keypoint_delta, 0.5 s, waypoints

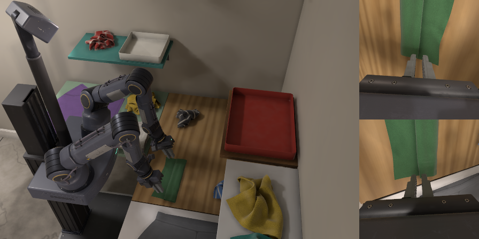R -122 1349 903, 41 91 -8, 89 -42 -20, 10. L -74 1350 1113, 41 91 -11, -89 42 20, 13. Base. Camera 2154, -1 70 72, 100 2 0

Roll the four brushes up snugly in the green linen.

R523495527450510511454522510 L509495466455508511451524512 B500500500
